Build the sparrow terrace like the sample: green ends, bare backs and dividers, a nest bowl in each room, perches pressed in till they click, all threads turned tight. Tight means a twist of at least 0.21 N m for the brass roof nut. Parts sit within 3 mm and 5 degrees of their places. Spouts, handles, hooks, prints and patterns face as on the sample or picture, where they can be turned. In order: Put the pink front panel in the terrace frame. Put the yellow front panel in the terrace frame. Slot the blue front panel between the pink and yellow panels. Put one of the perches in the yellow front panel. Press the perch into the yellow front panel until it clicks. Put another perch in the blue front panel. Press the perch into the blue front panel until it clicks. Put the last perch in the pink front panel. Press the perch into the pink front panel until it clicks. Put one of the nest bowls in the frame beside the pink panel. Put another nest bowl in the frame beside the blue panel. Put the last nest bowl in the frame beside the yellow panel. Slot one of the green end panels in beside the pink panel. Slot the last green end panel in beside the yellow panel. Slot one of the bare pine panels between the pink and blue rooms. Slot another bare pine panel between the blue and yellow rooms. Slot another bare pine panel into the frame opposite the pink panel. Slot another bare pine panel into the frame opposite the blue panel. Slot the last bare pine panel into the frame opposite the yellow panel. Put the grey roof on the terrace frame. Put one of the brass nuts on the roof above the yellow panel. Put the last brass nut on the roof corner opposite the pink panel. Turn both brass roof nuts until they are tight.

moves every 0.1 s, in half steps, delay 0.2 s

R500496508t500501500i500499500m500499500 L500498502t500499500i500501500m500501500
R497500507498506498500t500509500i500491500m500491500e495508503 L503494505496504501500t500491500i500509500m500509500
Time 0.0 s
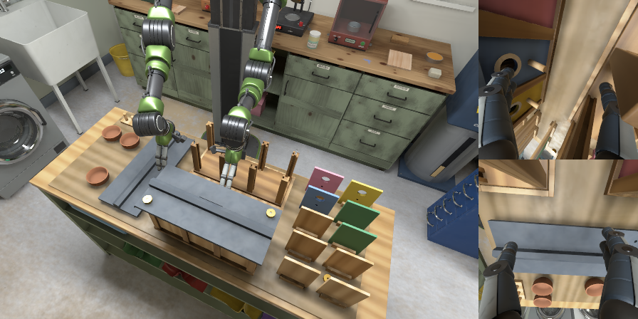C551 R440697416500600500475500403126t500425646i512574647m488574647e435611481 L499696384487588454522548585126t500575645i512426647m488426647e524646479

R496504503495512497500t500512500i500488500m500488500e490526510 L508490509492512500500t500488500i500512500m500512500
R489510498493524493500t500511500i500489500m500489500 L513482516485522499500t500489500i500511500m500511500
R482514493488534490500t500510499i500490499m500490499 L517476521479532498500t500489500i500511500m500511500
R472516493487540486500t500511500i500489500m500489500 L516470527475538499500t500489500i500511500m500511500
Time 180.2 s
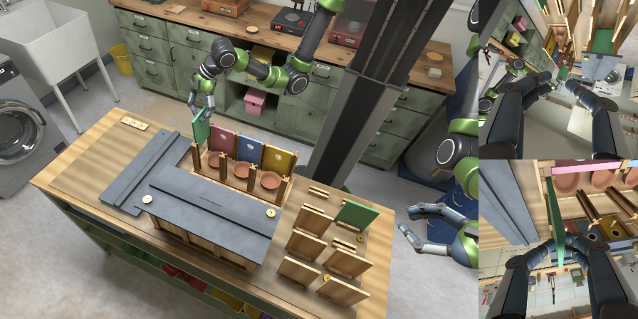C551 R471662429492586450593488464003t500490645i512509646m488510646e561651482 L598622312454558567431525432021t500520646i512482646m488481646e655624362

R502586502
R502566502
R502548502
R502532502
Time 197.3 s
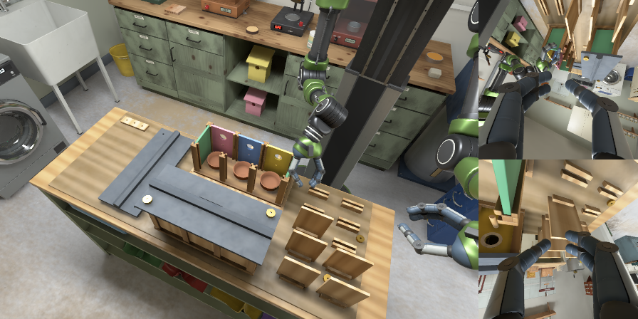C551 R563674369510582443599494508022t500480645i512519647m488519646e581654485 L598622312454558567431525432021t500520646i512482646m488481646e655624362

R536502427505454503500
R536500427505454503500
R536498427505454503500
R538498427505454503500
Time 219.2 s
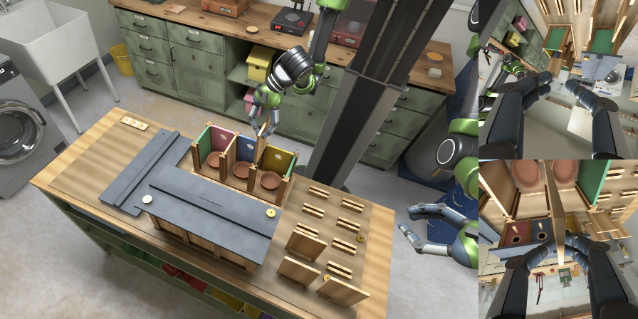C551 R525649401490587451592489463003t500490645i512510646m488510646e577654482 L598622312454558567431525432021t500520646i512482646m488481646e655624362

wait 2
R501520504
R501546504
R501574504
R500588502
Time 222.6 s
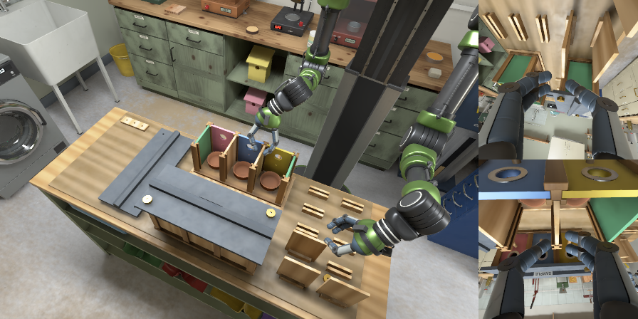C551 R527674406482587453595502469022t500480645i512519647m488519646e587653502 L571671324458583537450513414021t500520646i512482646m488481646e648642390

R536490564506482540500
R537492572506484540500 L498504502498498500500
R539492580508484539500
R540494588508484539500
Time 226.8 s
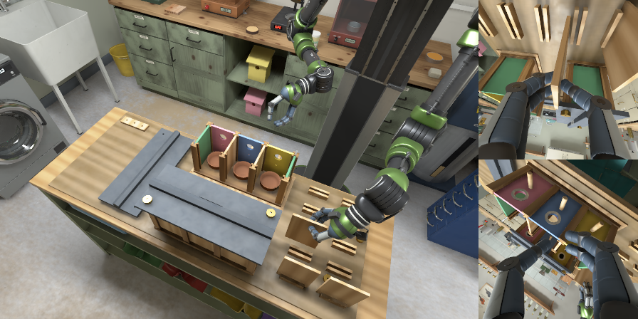C551 R541670439447571453581558495022t500480645i512519647m488519646e573633550 L563677337461586532453511413003t500510645i512490646m488491647e648645398

L415444591502500500500
L411444584502498502500
L406444580501498504500
L406444580499498504500
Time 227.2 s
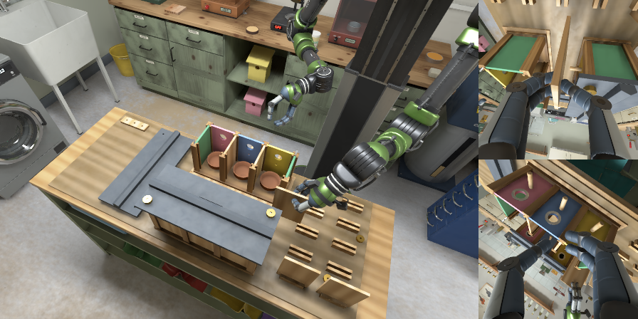C551 R541670439447571453581558495022t500480645i512519647m488519646e573633549 L549667354462586533452512413003t500510645i512490646m488491647e643645402

L404444579
L404446579499500504500
L402448577499500504500
L402448579497500505500
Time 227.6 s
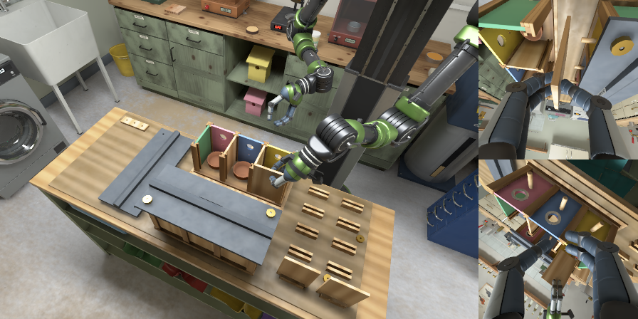C551 R541670439447571453581558495022t500480645i512519647m488519646e573633549 L531658367460586532453511412003t500510645i512490646m488491647e633642404

L402450581
L405454583
L405458583498500502500
L405462587
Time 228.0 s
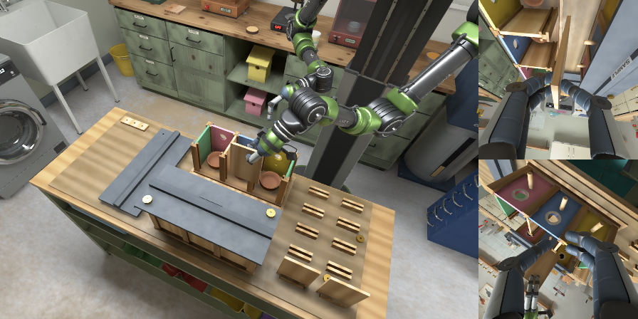C551 R541670439447571453581558495022t500480645i512519647m488519646e573633549 L513649381459586531453509412003t500510645i512490646m488491647e620635407

L406468591498498500500
L411476592
L425484581
L444490565500500500500
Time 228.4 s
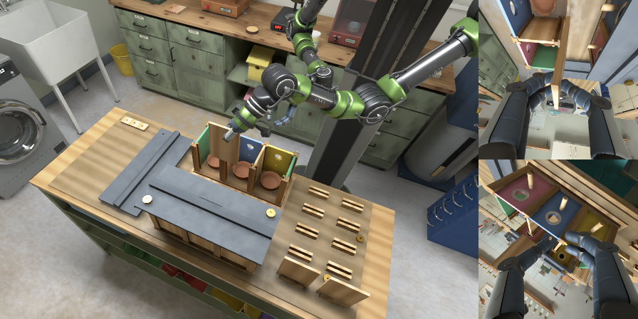C551 R541670439447571453581558495022t500480645i512519647m488519646e573633549 L496643396459586530453508412003t500510645i512490646m488491647e608626412

L466498544
L481504526
L493510514
L497514507
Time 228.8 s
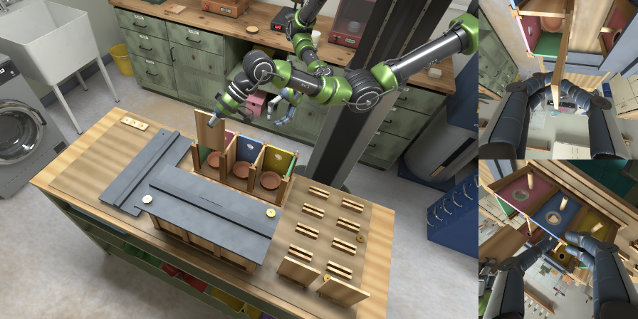C551 R541670439447571453581558495022t500480645i512519647m488519646e573633549 L485642407459586530453509412003t500510645i512490646m488491647e599618418

L501510504
hold
hold
hold
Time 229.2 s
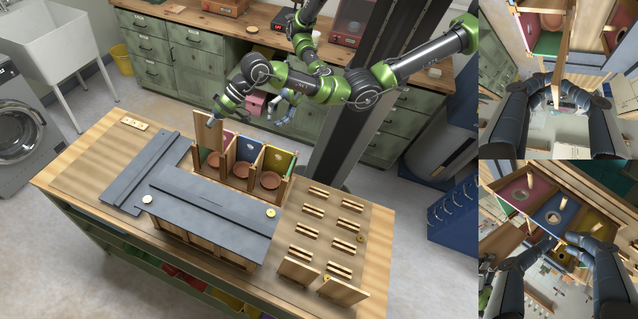C551 R541670439447571453581558495022t500480645i512519647m488519646e573633549 L484645408459586530453508412003t500510645i512490646m488491647e598617419

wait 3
L504498499t500488495m500513494
hold
hold
L502500498504500499500
L497504496506502501500
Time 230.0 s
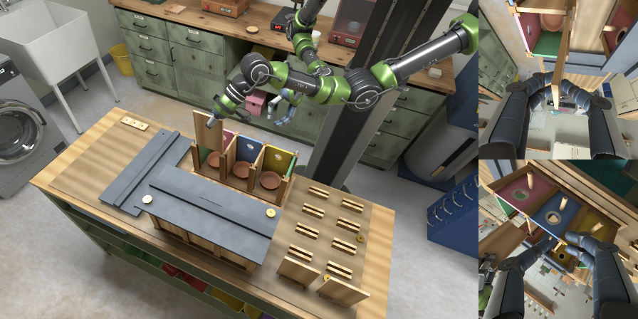C551 R541670439447571453581558495022t500480645i512519647m488519646e573633549 L484645408459586530453508412003t500510645i512490646m488491647e598617419

L495506497506502501500
L495508497504502501500
L500510498
L502510500
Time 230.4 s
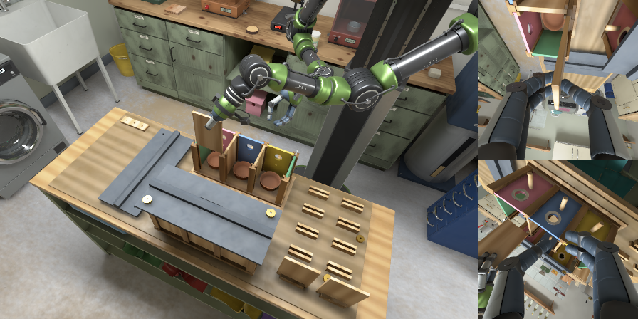C551 R541670439447571453581558495022t500480645i512519647m488519646e573633549 L483646408459585533453511413003t500511645i512490646m488491646e598616418

L504512501
L504510501
L504508501
hold
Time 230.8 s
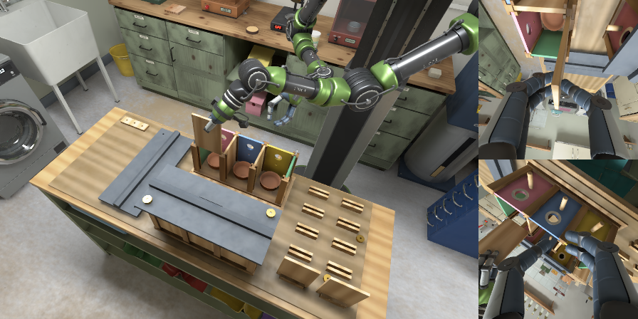C551 R541670439447571453581558495022t500480645i512519647m488519646e573633549 L483648408459585534452512413003t500511645i512490646m488491646e598616417

hold
hold
L504520501
L504544501
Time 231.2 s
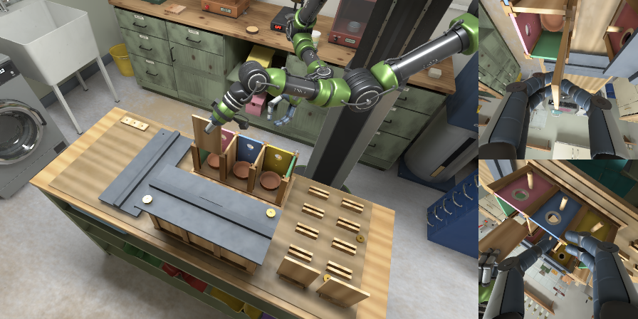C551 R541670439447571453581558495022t500480645i512519647m488519646e573633549 L483649408459585534452512413003t500511645i512490646m488491646e598616417

L504572501
L502586500
L502596500
L504598499
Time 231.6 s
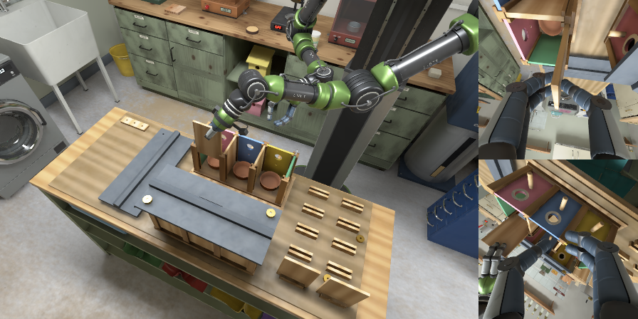C551 R541670439447571453581558495022t500480645i512519647m488519646e573633549 L483658408459585534452512413003t500511645i512490646m488491646e599617417

L504594501
L504584501
L504564501
L504544501
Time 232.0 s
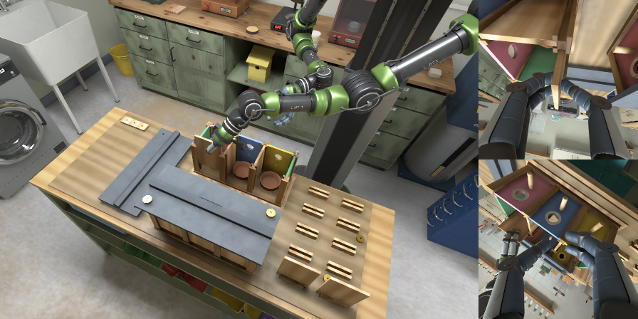C551 R541670439447571453581558495022t500480645i512519647m488519646e573633549 L483675407459585534452512413003t500510645i512490646m488491646e599618417

L504532501
L504524499
L504522501
L504518501
